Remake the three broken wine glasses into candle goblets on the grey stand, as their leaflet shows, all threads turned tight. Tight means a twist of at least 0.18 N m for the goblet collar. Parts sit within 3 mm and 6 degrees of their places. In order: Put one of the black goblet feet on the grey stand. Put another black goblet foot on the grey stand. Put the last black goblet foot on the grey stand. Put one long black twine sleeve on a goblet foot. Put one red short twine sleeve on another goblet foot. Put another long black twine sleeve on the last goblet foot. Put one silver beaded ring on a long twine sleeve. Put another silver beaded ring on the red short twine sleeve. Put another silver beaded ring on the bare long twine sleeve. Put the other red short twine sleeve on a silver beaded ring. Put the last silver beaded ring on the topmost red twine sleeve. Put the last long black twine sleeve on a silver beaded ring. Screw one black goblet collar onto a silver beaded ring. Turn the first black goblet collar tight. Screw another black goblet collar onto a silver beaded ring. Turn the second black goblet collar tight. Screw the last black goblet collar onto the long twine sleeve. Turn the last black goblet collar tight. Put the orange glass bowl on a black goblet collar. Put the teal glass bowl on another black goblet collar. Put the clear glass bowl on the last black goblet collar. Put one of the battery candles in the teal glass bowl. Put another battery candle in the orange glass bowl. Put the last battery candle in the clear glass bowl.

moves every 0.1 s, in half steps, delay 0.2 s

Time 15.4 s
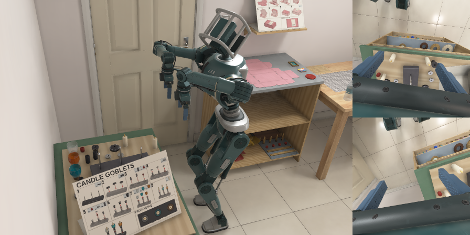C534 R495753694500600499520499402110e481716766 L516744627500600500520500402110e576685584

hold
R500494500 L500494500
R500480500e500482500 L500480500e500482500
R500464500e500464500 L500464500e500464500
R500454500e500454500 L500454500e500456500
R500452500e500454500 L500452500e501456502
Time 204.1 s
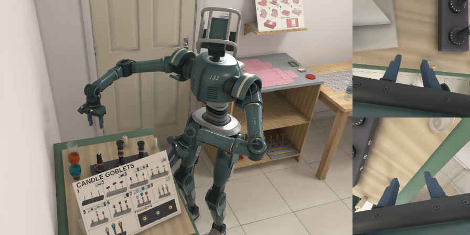C534 R401773633500600500408500538054e434719701 L499786576452587490479500598042e596742555

R497502504
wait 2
B501502502
B505507508
B510514516
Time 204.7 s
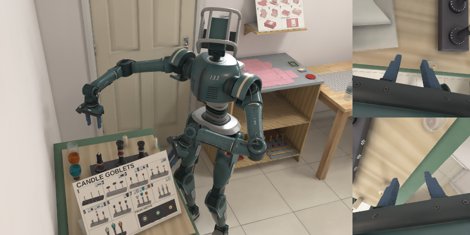C534 R399774635500600500408500538054e434720702 L499786576452587490479500598042e596742555

B514520524
B518526531
B520531535
B522533538
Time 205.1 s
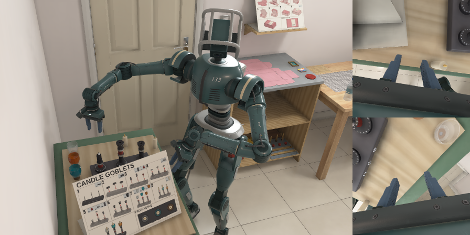C534 R403774618500600499406500533054e435720683 L507786565453587487473500596042e607742548

B522534539
B522532537
R499500503500502500500 B519529534
R499500503 B516524529
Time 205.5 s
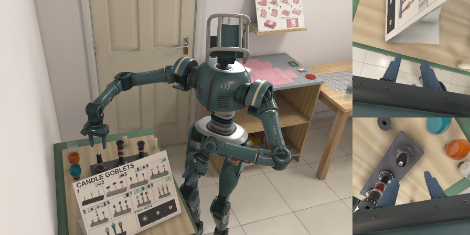C534 R416774583500600500402500522054e440720651 L525786542454587481462500593042e626742537

R499500503500500500500 B513519522
B509512514
B504505506
hold
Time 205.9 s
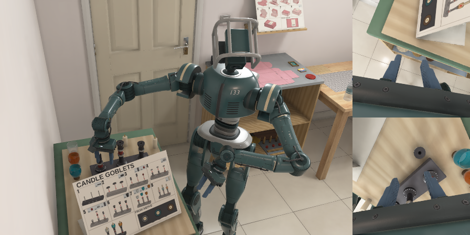C534 R426774561500600500401500515054e444720635 L538786529456587478455500590042e637742533

hold
hold
hold
hold
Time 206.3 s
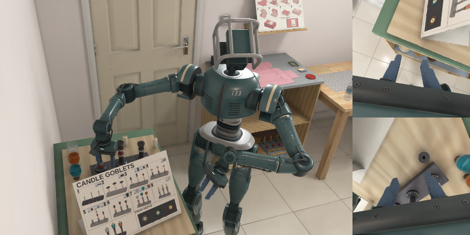C534 R427774559500600500401500514054e444720632 L539786527456587477455500589042e639742532

hold
R489516501500498500500
R480534501500496500500
R471550500500494500500
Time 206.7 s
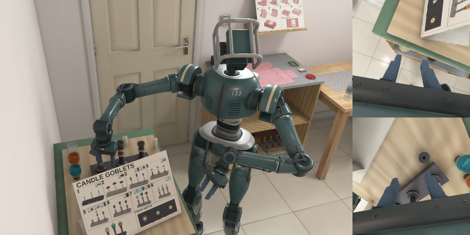C534 R427774559500600500401500514054e444720632 L539786527456587477455500589042e639742532

R466558499500494500500
R466558499500494500500
R470550501499494503500
R479536501499494503500
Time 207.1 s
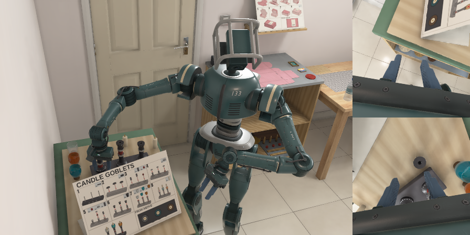C534 R422784558500600500401500510054e445723629 L539786527456587477455500589042e639742532

R487522500
R495510498
R498504501
hold
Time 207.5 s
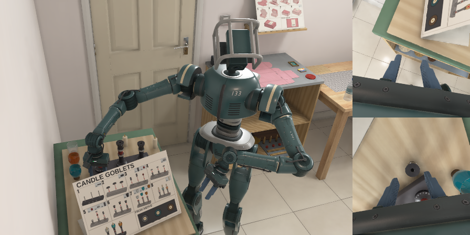C534 R417792558500600500400500506054e447727626 L539786527456587477455500589042e639742532

hold
R497520499
R496542500
R498550501
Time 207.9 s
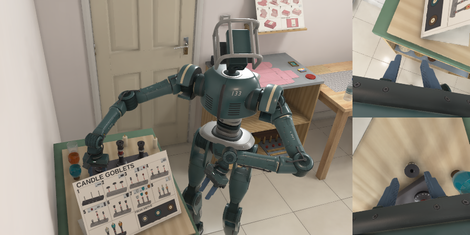C534 R416793559499600500400499506054e447727626 L539786527456587477455500589042e639742532

R500546500
R500532500
R500520500
hold
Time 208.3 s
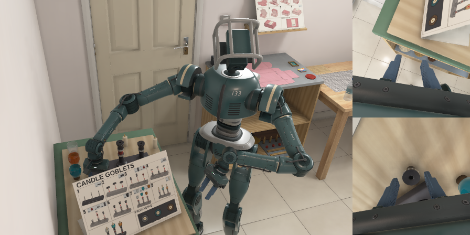C534 R416803559500600500400500506054e449732624 L540786527456587477455500589042e639742532

hold
R500500500500500500473
hold
hold
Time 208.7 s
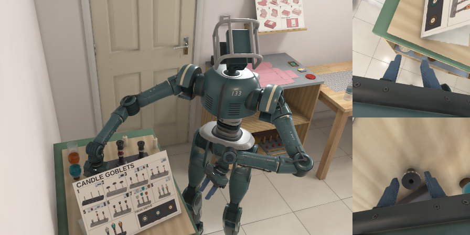C534 R416805559500600500400500506054e450732623 L540786527456587477455500589042e639742532

hold
hold
hold
hold
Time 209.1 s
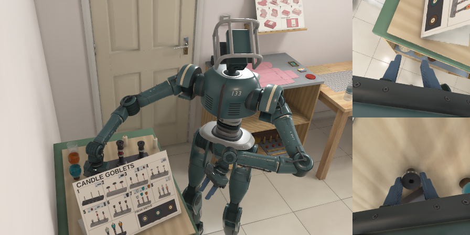C534 R416805559500600500400500506037e450732623 L540786527456587477455500589042e639742532

hold
R499476503
R501448506499504498500
R502424513499508498500
R503410521501512497500
R504402527502514499500
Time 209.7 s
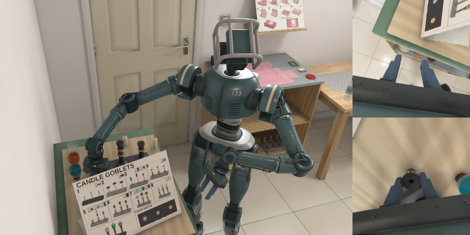C534 R416795560500600499400500509037e447728628 L539786527456587478455500589042e639742532

R505402529500514500500
R504406536500512500500
R502414546502512499500
R500430555502514499500
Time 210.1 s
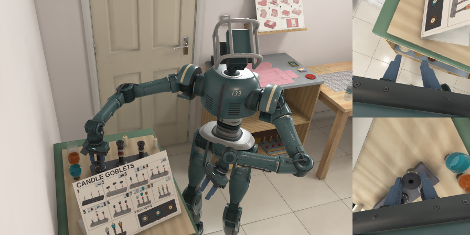C534 R417776566500600499402500518037e444721635 L539786527456587478455500589042e639742532

R498450565499512498500
R498476570499510498500
R496498566502510499500
R496510548502506499500
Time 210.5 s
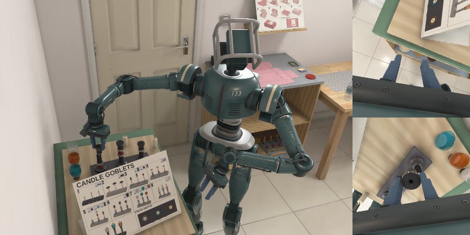C534 R416763581500600499404500528037e441716652 L540786527456587478455500589042e639742532

R499512529500504500500
R500508513
hold
hold
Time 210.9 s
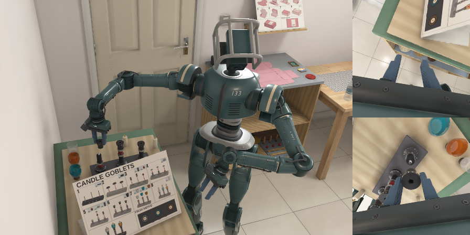C534 R416765588500600500405500531037e441715659 L540786527456587478455500589042e639742532

R493504486
R490508474
R491512476
R492514484
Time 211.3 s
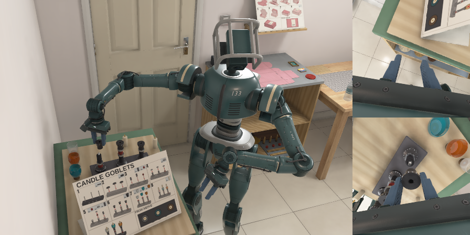C534 R415765586500600500405500531037e441716657 L540786527456587477455500589042e639742532

R497514493
R499514498
R500516500
R500518500
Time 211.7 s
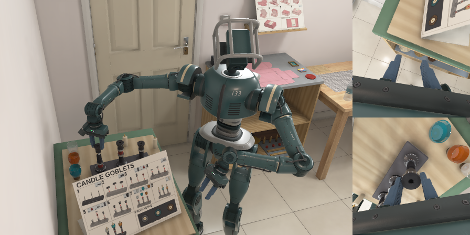C534 R414768583500600500405500531037e441717653 L539786527456587477455500589042e639742532

hold
R500502500
hold
hold
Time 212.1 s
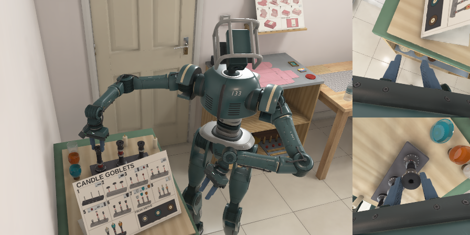C534 R414771583500600500405500531037e441718653 L539786527456587478455500589042e639742532

R500502500
R500506500
R500510500
R500500500
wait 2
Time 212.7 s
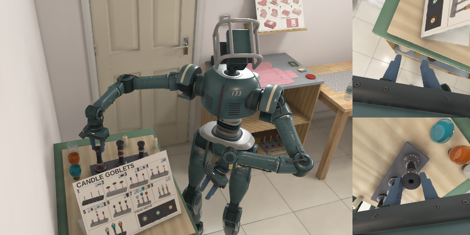C534 R414772583500600500405500531037e441718653 L540786527456587477455500589042e639742532

hold
hold
hold
R498500501500544500500
R498500501500590500500
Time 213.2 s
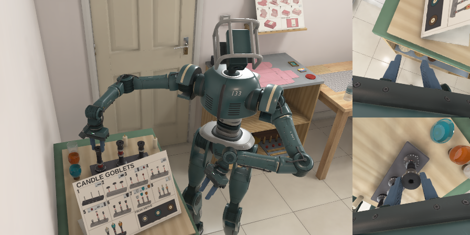C534 R414772583500600500405500531037e441718653 L540786527456587478455500589042e639742532

R498500501500604500500
R498500501501604502500
R498500501501606502500
R498500501501604502500
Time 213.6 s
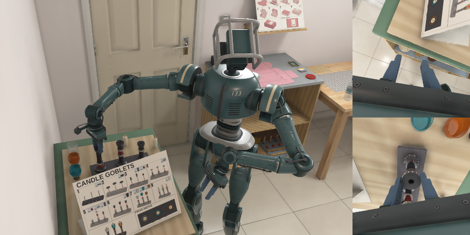C534 R414772583500600500450501587037e441719653 L540786527456587477455500589042e639742532

R498500501501604502500
R498500501501604502500
R498500501501606502500
R498500501501604502500e499496498
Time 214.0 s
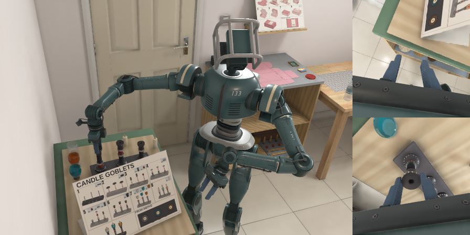C534 R414772583501600499518501598037e441719653 L540786527456587478455500589042e639742532

R498500501501604502500
R498500501501606502500
R496500502503606501500
R499500503503598501500
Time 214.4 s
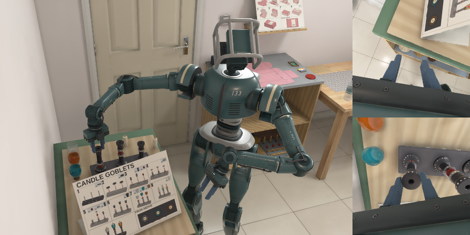C534 R414772583500600499583501556037e441719653 L540786527456587478455500589042e639742532

R499500503501560502500
R499500503501520502500
hold
hold
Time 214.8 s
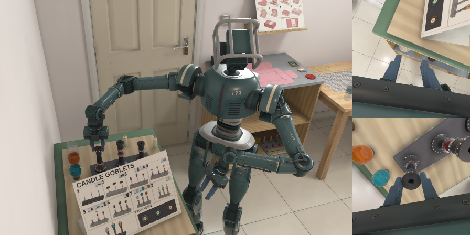C534 R414772583500600500600500503037e441720653 L539786527456587478455500589042e639742532

R498500501501500502510
hold
hold
R500500500
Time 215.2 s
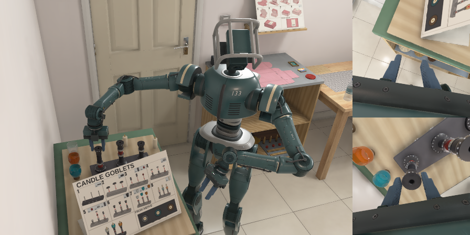C534 R414772583500600500600500502046e441720653 L539786527456587478455500589042e639742532

R500500500500492500500
R500500500500456500500
R500500500499416498500
R500500500501398497500
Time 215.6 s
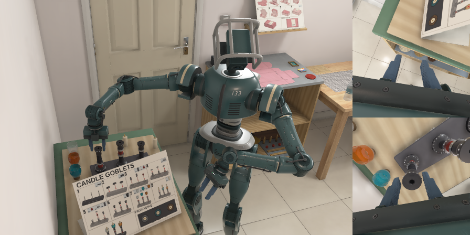C534 R414772583499600500600501509047e441720653 L539786527456587478455500589042e639742532

R500500500500396500500
R502500499500396500500
R500500500500396500500e499490503
R500500500499394498500
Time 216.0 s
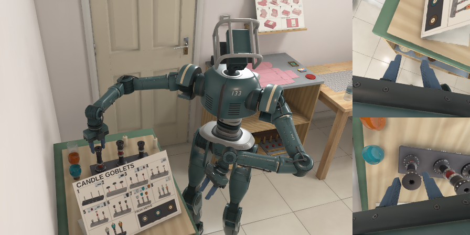C534 R414772583500600500566501575047e441720653 L539786527456587478455500589042e639742532

R500500500499394498500
R500500500500396500500
R500500500500396500500
R500500500502396499500
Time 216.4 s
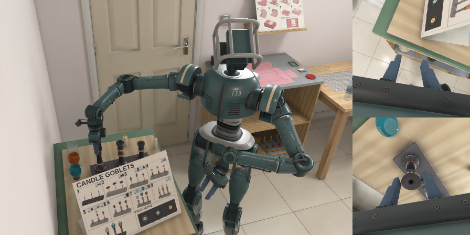C534 R414772583500600499492501600047e441718653 L540786527456587477455500589042e639742532

R500500500502394499500
R500500500499396498500
R500500500499396498500
R500500500499396498500
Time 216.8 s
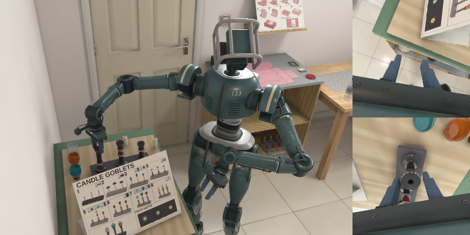C534 R414772583500600500423500563047e441718653 L539786527456587477455500589042e639742532

R500500500500394500500
R500500500500394500500
R500500500499396498500
R500500500499396498500
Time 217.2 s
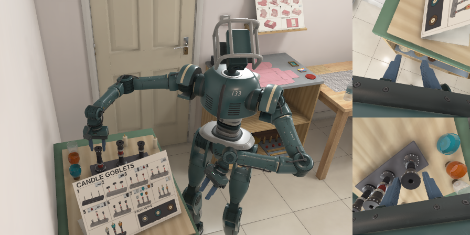C534 R414772583500600500401500489047e441719653 L540786527456587477455500589042e639742532

R500500500499396498500e499494498
R500500500500396500500
R500500500500394500500
R501500502502394499500
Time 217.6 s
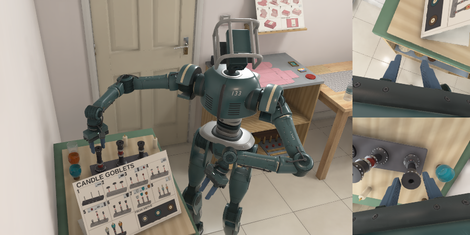C534 R414772583500600500438500421047e441718653 L539786527456587477455500589042e639742532

R498500501501396497500
R500500500499396498500
R500500500500396500500
R500500500500394500500
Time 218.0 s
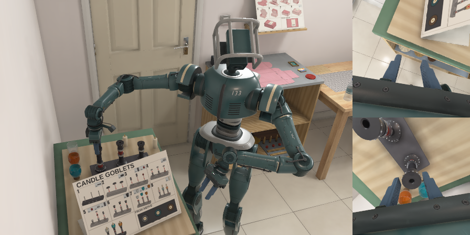C534 R414772583500600500513500401047e441718653 L540786527456587478455500589042e639742532

R500500500499402498500
R500500500500440500500
R500500500500480500500
R500500500
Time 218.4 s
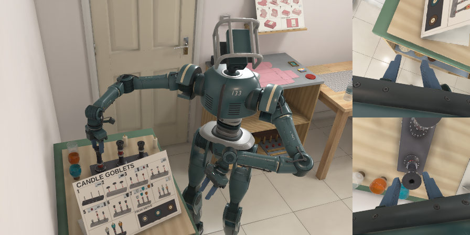C534 R414772583500600500576500435047e441718653 L539786527456587478455500589042e639742532

R500500500500500500484
hold
hold
hold
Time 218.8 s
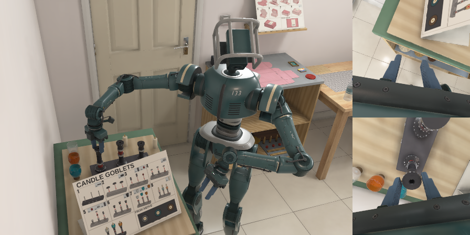C534 R414772583500600500579500438038e441718653 L540786527456587478455500589042e639742532

R498500501502508499500
R498500501501544502500
R498500501501584502490e499496498
R498500501501602502500
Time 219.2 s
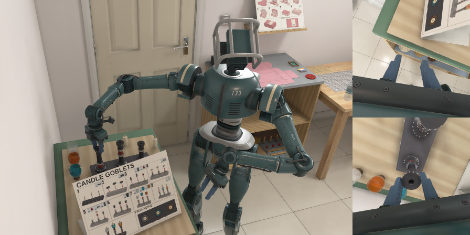C534 R414772583500600500569500428037e441718653 L540786527456587478455500589042e639742532

R498500501501606502500
R498500501501606502500
R498500501501604502500
R498500501501604502500
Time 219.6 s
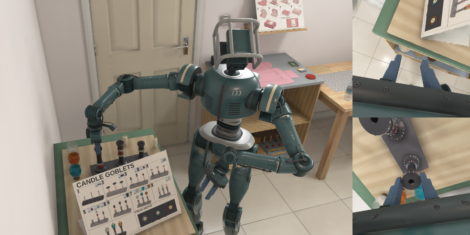C534 R414772583501600500508500400037e441718653 L540786527456587478455500589042e639742532

R498500501501604502500
R498500501503606501500
R499500503503606501500e498494496
R499500503503606501500
